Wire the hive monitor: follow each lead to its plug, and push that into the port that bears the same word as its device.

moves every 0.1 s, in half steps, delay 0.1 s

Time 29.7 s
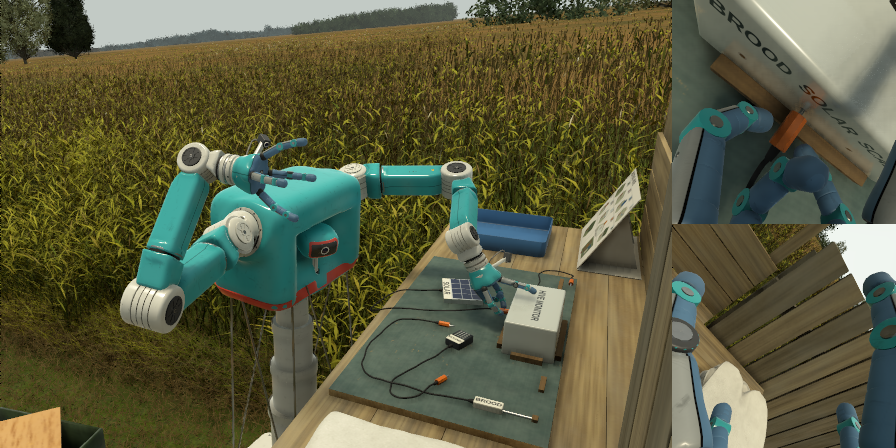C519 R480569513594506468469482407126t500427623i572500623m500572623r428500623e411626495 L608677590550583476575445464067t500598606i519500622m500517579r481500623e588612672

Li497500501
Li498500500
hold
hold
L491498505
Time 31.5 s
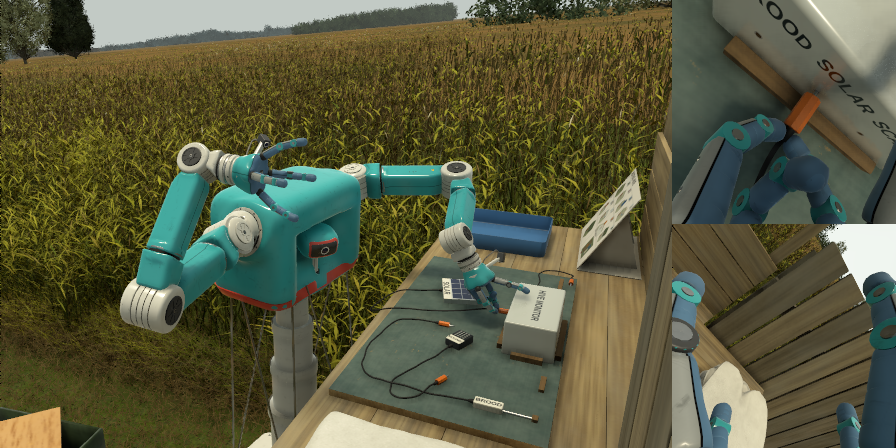C519 R480569513594506468469482407126t500427623i572500623m500572623r428500623e411626495 L604677592550583476575445464067t500598606i507500623m500517579r492500623e588612673

Li482500488r518500489
Li482500488r518500488
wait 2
L504498499
L508498497
L513496496
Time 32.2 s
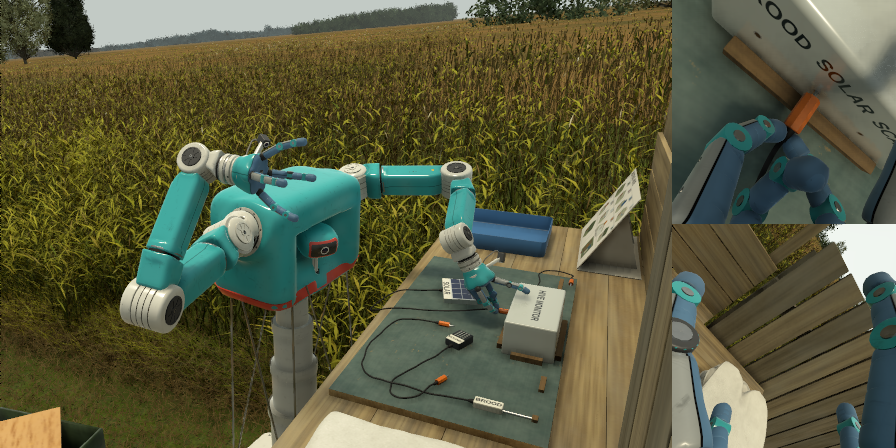C519 R480569513594506468469482407126t500427623i572500623m500572623r428500623e411626495 L604678592550583476575445464067t500598606i507500623m500517579r492500623e588612673

L515496494
L519496493
L523496491
L526496490i492500495r510500495
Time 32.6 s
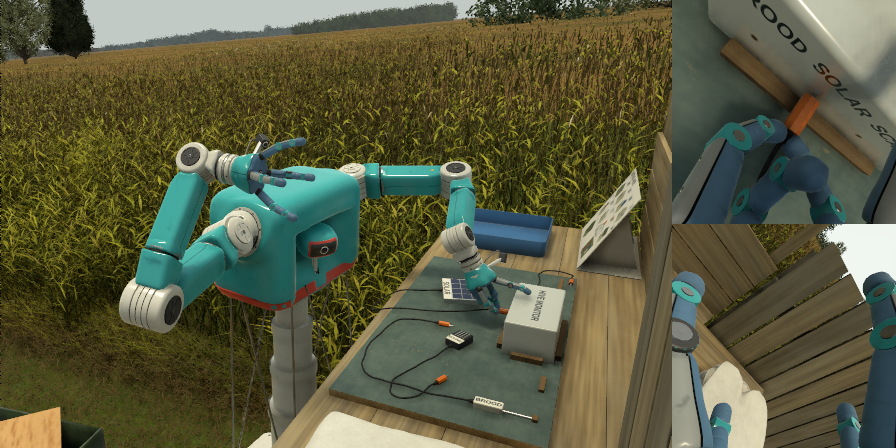C519 R479569514594506468469482407126t500427623i572500623m500572623r428500623e411626495 L605678591549584477576446464067t500598606i507500622m500517579r492500622e588613672

L528496488i489500492r515500492
Li485500490r517500490
L517496494i482500488
L510496497r518500489
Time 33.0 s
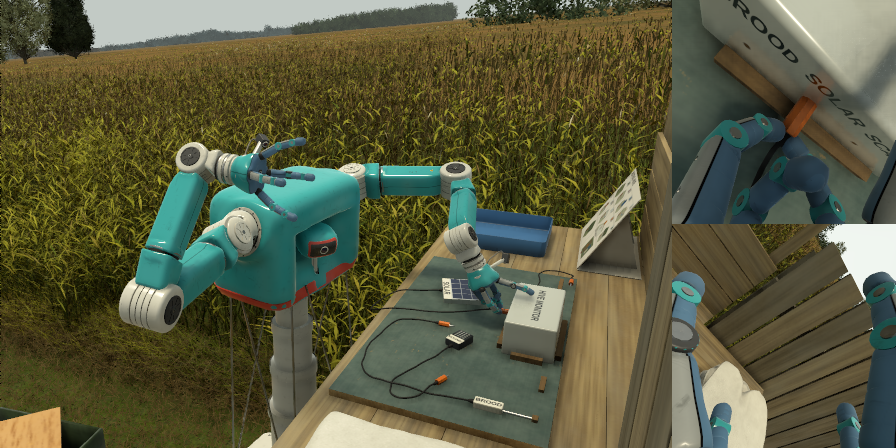C519 R479569514594506468469482407126t500427623i572500623m500572623r428500623e411626495 L606678590549584477576446464067t500598606i508500622m500517579r493500622e588613672

L504494501r518500488
L500494502
L493494505
L491494505
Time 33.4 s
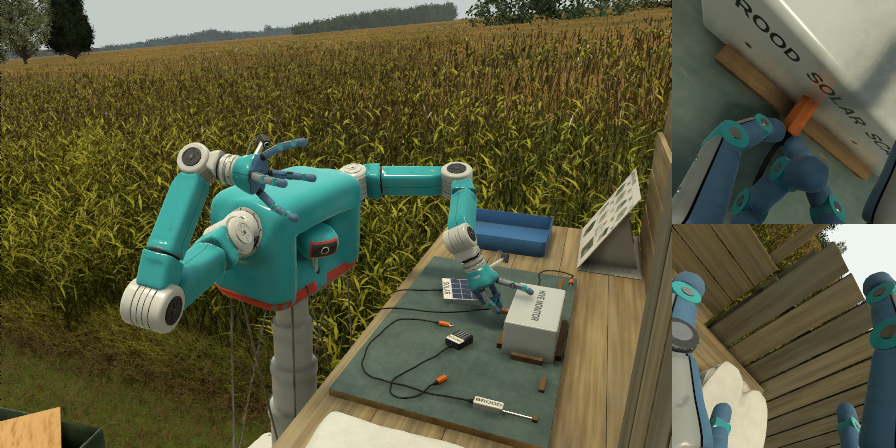C519 R480569513594506468469482407126t500427623i572500623m500572623r428500623e411626495 L606677591550583476575445464067t500598606i508500622m500517579r493500622e588613672

L491496505i492500497r507500497
Li488500495r511500494
Li485500493r515500491
Li483500491r518500488
